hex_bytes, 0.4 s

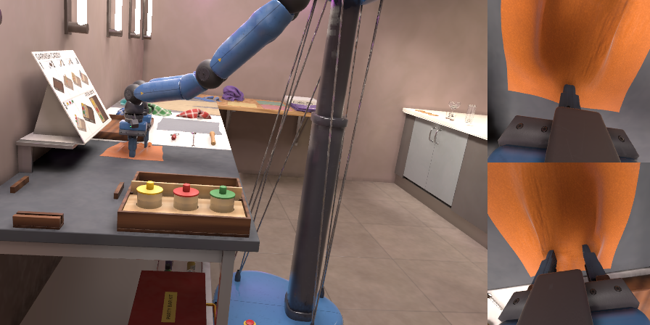R -397 423 1705, 0 100 -1, -99 0 -10, 52. L -380 423 1549, 0 100 0, 99 0 10, 0. Base. Camera 1286, 3 26 97, 99 -10 0

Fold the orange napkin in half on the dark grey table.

7FD7F57AF80C7EA80171B8057F9798800800800F9A800800800
